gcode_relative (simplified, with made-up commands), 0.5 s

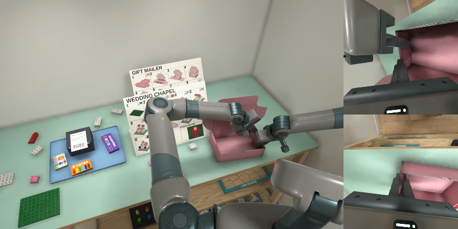R 634 -106 36, 34 10 -93, -29 96 0, 10. L 684 -84 82, 33 -56 -76, -21 74 -64, 0. Base. Camera -167 222 987, 71 10 -70, 13 -99 -1

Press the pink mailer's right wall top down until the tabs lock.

T1 G91 G1 X2.1 Y-2.1 Z-0.2 A-0.2 B-0.3 C-0.1 S9.3
T2 G91 G1 X0.0 Y0.0 Z0.0 A0.0 B0.0 C0.0 S0.2
